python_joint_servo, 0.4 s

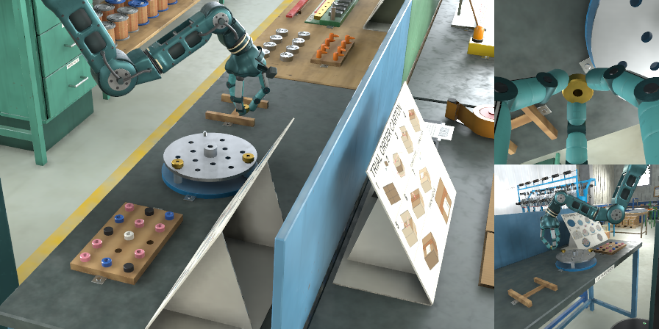R joints -2 18 101 -8 -79 -169, 532 -2 129, 0 0 -100, -98 19 0, 20, tips 0 -17 152, 16 9 151, -17 10 152. Torso joints 794. Base. Camera -123 -1546 940, 34 79 -50, 92 -39 1
arm.servo_j([-0.026, 0.311, 1.758, -0.138, -1.385, -2.951])
arm.gripper.move(0.020)
arm.move_thumb(0.000, -0.017, 0.152)
arm.move_index(0.016, 0.009, 0.151)
arm.move_middle(-0.017, 0.010, 0.152)
torso.move(0.794)
base.move(0.000, 0.000, 0.000)

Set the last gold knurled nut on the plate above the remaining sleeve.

arm.servo_j([-0.025, 0.318, 1.740, -0.137, -1.377, -2.951])
arm.gripper.move(0.005)
arm.move_thumb(0.000, 0.002, 0.141)
arm.move_index(-0.008, -0.003, 0.137)
arm.move_middle(0.009, -0.006, 0.134)
base.move(-0.084, -0.003, 0.061)
